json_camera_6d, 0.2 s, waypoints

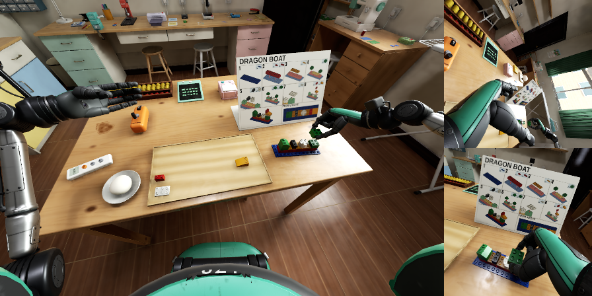R 350 -59 548, -44 56 70, -8 -80 59, 15, tips 16 25 124, 15 65 125, 7 45 63, -10 43 56, -22 42 51. L -255 -148 379, 99 -10 -8, -2 51 -86, 96, tips 15 12 123, 21 -106 124, 4 -106 125, -13 -107 122, -28 -104 102. Base. Head -2 44. Camera 511, 0 -61 -79
{"right": {"position": [0.350, -0.059, 0.548], "rotation": [-0.894, -0.202, -0.399, -0.084, -0.800, 0.594], "gripper": 0.015, "thumb": [0.016, 0.025, 0.124], "index": [0.015, 0.065, 0.125], "middle": [0.007, 0.045, 0.063], "ring": [-0.010, 0.043, 0.056], "little": [-0.022, 0.042, 0.051]}, "left": {"position": [-0.255, -0.148, 0.379], "rotation": [-0.125, -0.853, -0.507, -0.019, 0.513, -0.858], "gripper": 0.096, "thumb": [0.015, 0.012, 0.123], "index": [0.021, -0.106, 0.124], "middle": [0.004, -0.106, 0.125], "ring": [-0.013, -0.107, 0.122], "little": [-0.028, -0.104, 0.102]}, "base": [0.000, 0.000, 0.000], "head": [-0.033, 0.774]}

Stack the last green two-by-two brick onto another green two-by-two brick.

{"right": {"position": [0.380, -0.045, 0.578], "rotation": [-0.896, -0.200, -0.396, -0.084, -0.799, 0.595], "gripper": 0.001, "thumb": [0.020, 0.064, 0.108], "index": [0.022, 0.029, 0.107], "middle": [0.007, 0.045, 0.063], "ring": [-0.010, 0.043, 0.056], "little": [-0.021, 0.040, 0.052]}, "left": {"position": [-0.255, -0.148, 0.378], "rotation": [-0.125, -0.853, -0.507, -0.019, 0.513, -0.858], "gripper": 0.096, "thumb": [0.015, 0.012, 0.123], "index": [0.021, -0.106, 0.124], "middle": [0.004, -0.106, 0.125], "ring": [-0.013, -0.107, 0.122], "little": [-0.028, -0.104, 0.102]}, "base": [0.000, 0.000, 0.000], "head": [-0.042, 0.770]}
